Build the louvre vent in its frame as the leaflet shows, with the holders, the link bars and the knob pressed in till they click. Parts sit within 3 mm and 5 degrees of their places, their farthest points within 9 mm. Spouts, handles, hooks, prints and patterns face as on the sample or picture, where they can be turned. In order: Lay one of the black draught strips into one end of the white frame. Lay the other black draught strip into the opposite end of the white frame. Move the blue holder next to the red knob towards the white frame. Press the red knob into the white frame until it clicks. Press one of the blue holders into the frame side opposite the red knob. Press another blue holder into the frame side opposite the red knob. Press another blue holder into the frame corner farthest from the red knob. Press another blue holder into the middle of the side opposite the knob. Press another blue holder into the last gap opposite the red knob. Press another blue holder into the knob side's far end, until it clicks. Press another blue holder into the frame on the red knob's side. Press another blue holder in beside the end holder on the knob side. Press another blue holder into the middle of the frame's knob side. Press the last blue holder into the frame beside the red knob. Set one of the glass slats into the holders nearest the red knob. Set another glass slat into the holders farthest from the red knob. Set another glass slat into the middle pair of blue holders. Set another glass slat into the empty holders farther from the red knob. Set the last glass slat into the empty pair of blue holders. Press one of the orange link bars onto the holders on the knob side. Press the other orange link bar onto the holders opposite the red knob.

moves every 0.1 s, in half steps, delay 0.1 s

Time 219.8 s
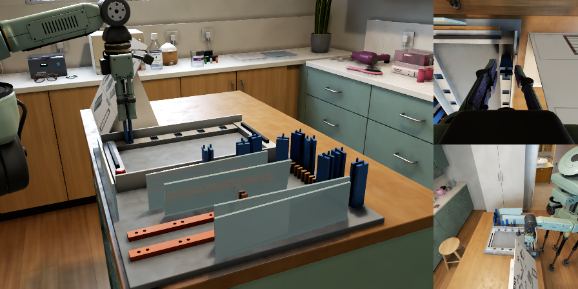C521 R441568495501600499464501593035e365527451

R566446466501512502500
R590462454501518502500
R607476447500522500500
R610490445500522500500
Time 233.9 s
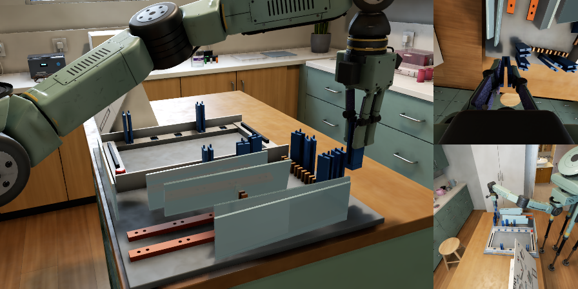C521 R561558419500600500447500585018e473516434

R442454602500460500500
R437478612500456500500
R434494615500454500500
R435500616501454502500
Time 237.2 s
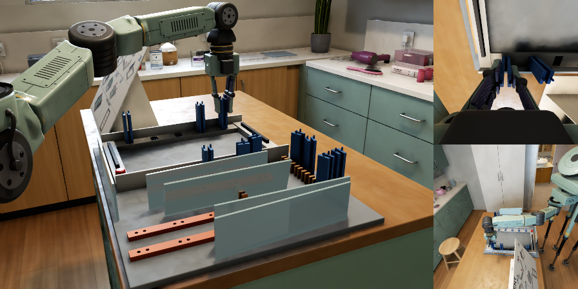C521 R504579520500600500407500465018e435529463

R502518499
R500522500
R500528500
R501532502
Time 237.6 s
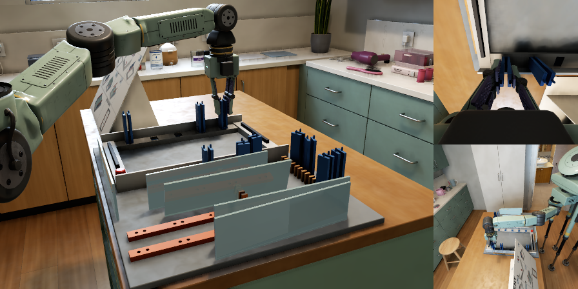C521 R504580520500600501406501465018e434529463

R503536500
hold
R503528500
R501520502
R501512502
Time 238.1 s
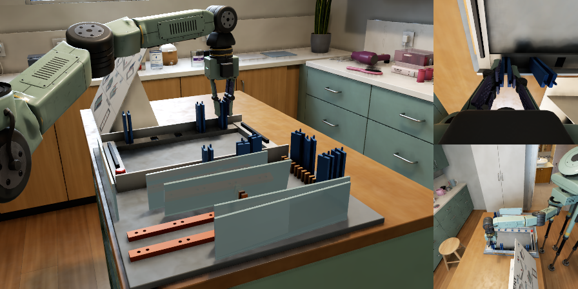C521 R504580520500600501407501465018e434529463

R503506500
R502502499
R502502499499500498500
hold
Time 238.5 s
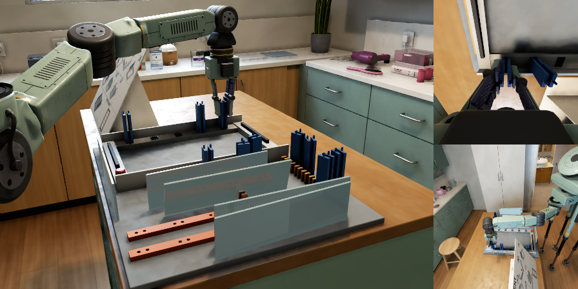C521 R504580520500600500406500465018e434529463

hold
R500502500500500500510
hold
hold
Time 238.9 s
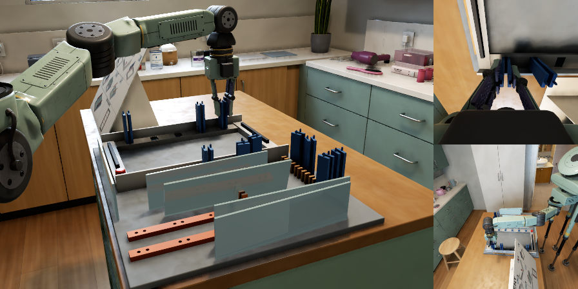C521 R504581520500600501406500465023e434529463

hold
R500496500
R500480500
R500458500
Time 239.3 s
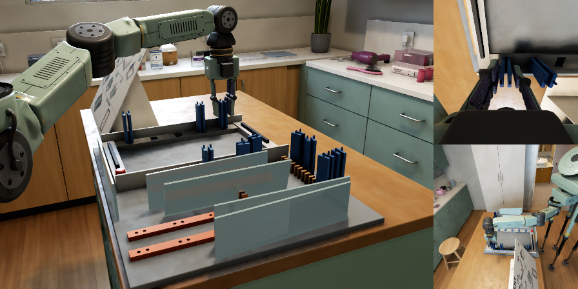C521 R504579520500600500407500465028e434529463

R502436499
R504424495500500500504
R514424478500496500500
R526434457498494501500
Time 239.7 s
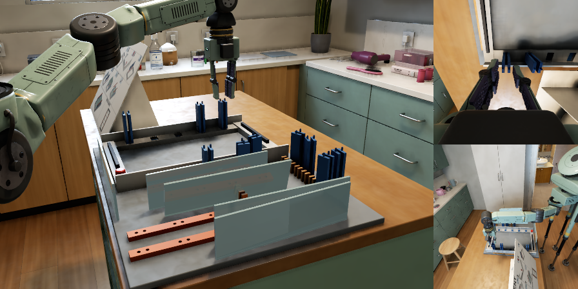C521 R505564518501600500407501463032e439523460

R543450433498490501500
R560464409500486500497
R566482395500484500500
R566492392500484500500
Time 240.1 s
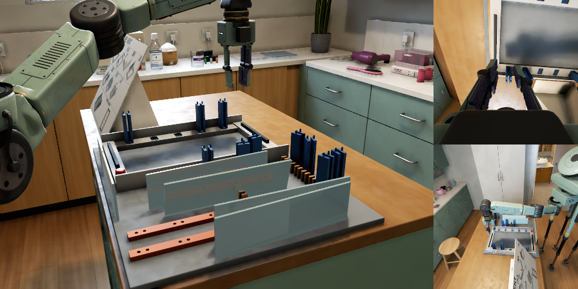C521 R515556503500600500410500456030e441518456

R569498393498484501500
R569500393497484500500e533498484
R567502394499484498500e533500484
R564506396500484500500
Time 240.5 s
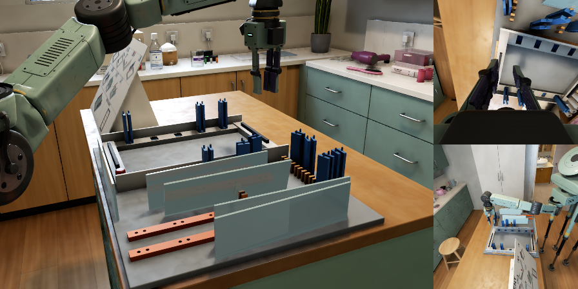C521 R532555476500600500417500444029e447514452

R564514399498484501500e542508480
R556524412497486500500e542524490
R540536438499490498500e528524498
R527544459500494500500
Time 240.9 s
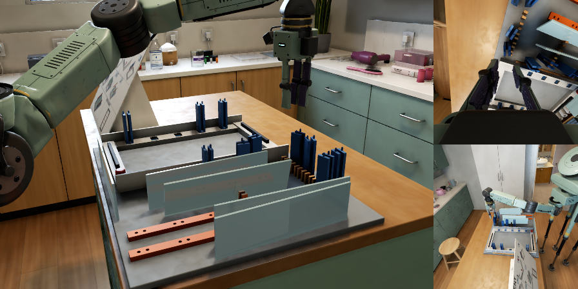C521 R544560457500600500423500436029e456518449

R512540482
R504532495
R498516501499500498500
hold
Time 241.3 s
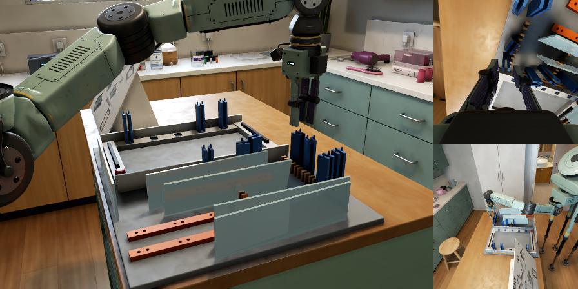C521 R545567455500600500424500435029e456520450

R500500500
hold
R500504500
R500520500
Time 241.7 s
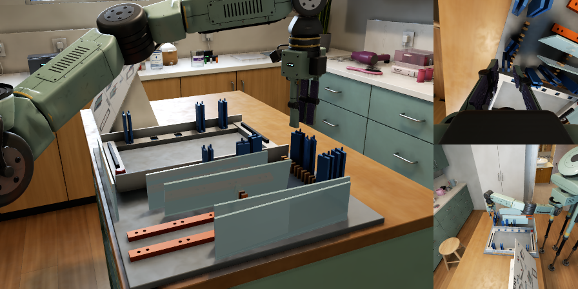C521 R545567455500600500424500435029e456520450

R500538500500498500500
R501554502
R500558500
R500548500
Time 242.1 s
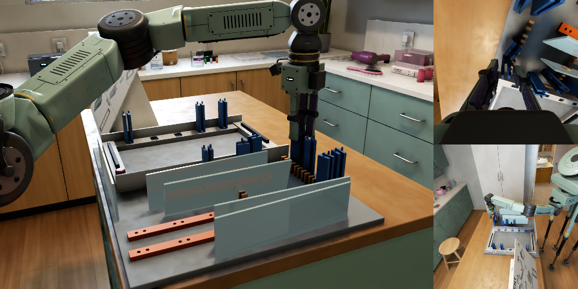C521 R545578455500600500424500434029e455524452

R500532500500500500471
R500516500
hold
hold
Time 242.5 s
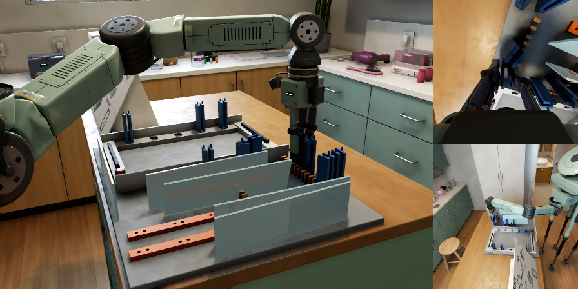C521 R545582455500600500424500434019e455526453

hold
hold
hold
hold
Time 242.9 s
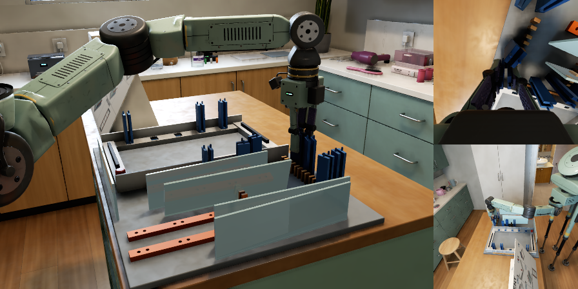C521 R545582455500600500424500434018e455526453

R500496500
R500482500
R500464500
R495448503
